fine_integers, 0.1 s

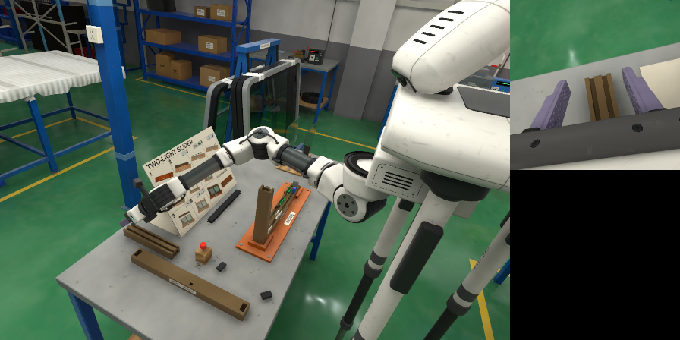R 934 155 87, 70 0 -71, 0 -100 0, 66. Base. Camera 249 678 804, 34 -78 -53, -89 -45 9
93380,15485,8737,29037,-19,11931,6590,0,0,0

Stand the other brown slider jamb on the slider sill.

93315,15391,7027,29017,92,12128,6590,-3,0,0
